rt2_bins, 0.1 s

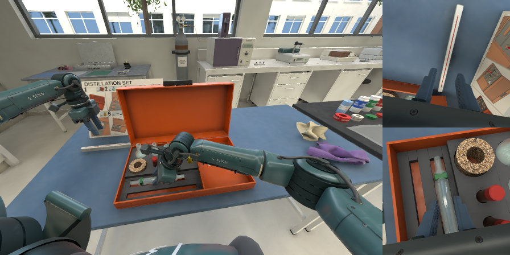R 333 250 35, -11 50 -86, 87 47 16, 27. L 406 579 123, 4 -8 -100, 89 46 0, 33. Base. Head 20 36. Camera 111 30 471, 76 28 -59, 34 -94 0

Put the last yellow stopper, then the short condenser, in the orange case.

0 128 128 128 128 128 128 167 128 128 128 128 128 128 178 128 128 128 128 128
